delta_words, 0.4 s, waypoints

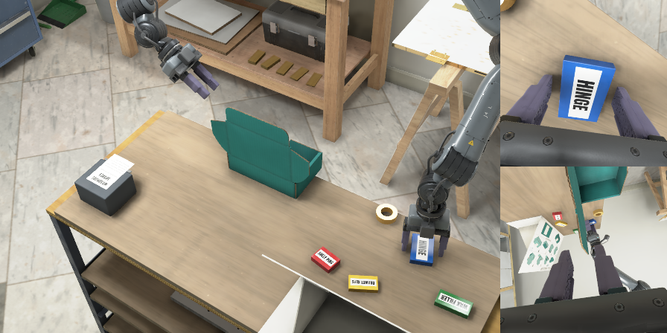R -170 1077 1326, 69 57 -45, 56 -2 83, 30. L 358 1346 991, -2 99 -10, 97 0 -24, 79. Base. Camera 1380, -4 72 69, 100 6 0

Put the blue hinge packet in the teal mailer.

R right 0 tipaway 0 L up 1 ccw 1 close 28 B500500500
